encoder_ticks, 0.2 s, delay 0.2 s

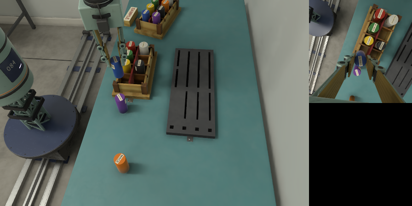R joints 7 32 115 0 33 68, 701 -85 169, 0 0 -100, 97 25 0, 37. Torso joints 155. Camera 968 -684 775, -13 56 -82, 99 14 -5
2130,2407,3355,2047,2429,2822,37,155

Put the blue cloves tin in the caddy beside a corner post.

2123,2410,3345,2051,2438,3034,32,155
